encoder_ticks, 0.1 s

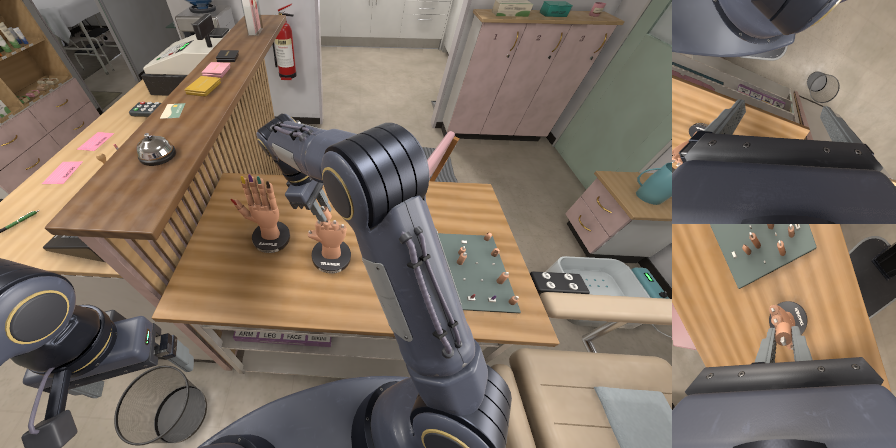R joints -38 50 -30 71 -13 81 -32, 524 -125 215, -11 -33 -94, -79 60 -12, 21. L joints -32 -22 -6 128 -20 84 31, 221 214 292, 0 0 -100, 0 100 0, 110. Torso joints 548. Camera 47 -20 738, 63 -18 -76, -27 -96 0
1618,2620,1704,2853,1896,2968,1679,21,1684,1799,1981,3506,1818,2998,2398,110,548

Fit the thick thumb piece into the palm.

1622,2722,1724,2704,1915,3046,1709,0,1684,1798,1981,3506,1818,2999,2398,110,548
